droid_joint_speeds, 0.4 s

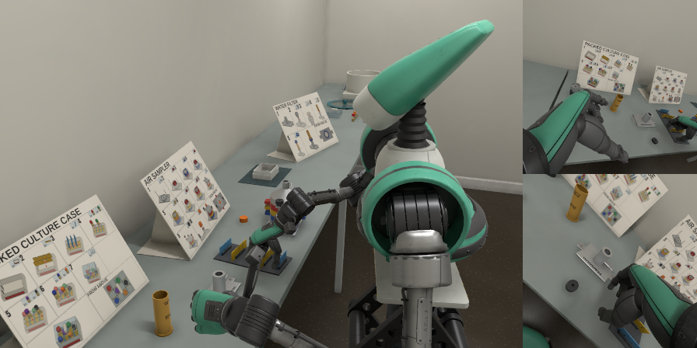R joints 19 44 -48 134 12 -89 58, 364 -115 83, -3 -3 -100, 100 2 -3, 24, tips 16 19 124, 15 74 125, 6 43 74, -10 40 66, -21 40 59. L joints -6 27 36 122 86 -86 21, 378 284 242, 0 -82 -57, -100 1 -1, 68, tips 15 9 124, 15 -103 125, 6 -44 74, -10 -40 66, -21 -39 60. Torso joints 348. Base. Camera 155 1067 828, 17 -92 -36, -98 -18 -1

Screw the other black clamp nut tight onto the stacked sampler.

[0.12, -0.27, -0.27, -0.27, -0.03, 0.28, -0.33, 0.74, 0.000, 0.000, 0.000, 0.000, 0.000, 0.000, 0.000, 0.000, 0.000, 0.000, 0.000, 0.000, 0.000, 0.000, 0.000, 0.00, 0.00, 0.00, 0.00, 0.00, 0.00, 0.00, 0.30, 0.000, 0.000, 0.000, 0.000, 0.000, 0.000, 0.000, 0.000, 0.000, 0.000, 0.000, 0.000, 0.000, 0.000, 0.000, 0.000, 0.000, 0.000, 0.000]
